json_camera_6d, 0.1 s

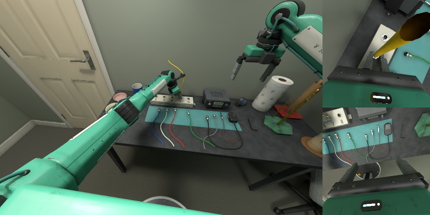R 375 -129 489, 0 72 70, 99 9 -9, 110. L 142 -82 856, 49 56 67, 19 68 -71, 17. Camera 597, 0 -72 -70
{"right": {"position": [0.375, -0.129, 0.489], "rotation": [0.124, -0.690, 0.713, 0.992, 0.086, -0.090], "gripper": 0.110}, "left": {"position": [0.142, -0.082, 0.856], "rotation": [0.847, -0.480, -0.227, 0.194, 0.679, -0.708], "gripper": 0.017}}

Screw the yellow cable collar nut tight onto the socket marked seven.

{"right": {"position": [0.375, -0.129, 0.489], "rotation": [0.124, -0.690, 0.713, 0.992, 0.086, -0.090], "gripper": 0.110}, "left": {"position": [0.143, -0.082, 0.857], "rotation": [0.858, -0.436, -0.271, 0.127, 0.693, -0.710], "gripper": 0.014}}
